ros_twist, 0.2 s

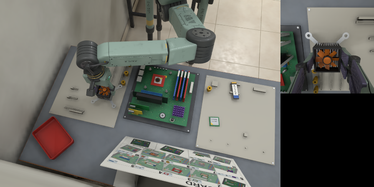R 673 -189 870, -1 0 -100, 0 -100 0, 55. Base. Camera 1014 102 1681, -40 -16 -90, -24 97 -7

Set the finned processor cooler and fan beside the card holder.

twist: {linear: {x: 0.004, y: -0.008, z: -0.137}, angular: {x: 0.00, y: 0.00, z: 0.00}}
gripper: {position: 0.046}
cmd_vel: {linear: {x: 0.000, y: 0.000}, angular: {z: 0.00}}
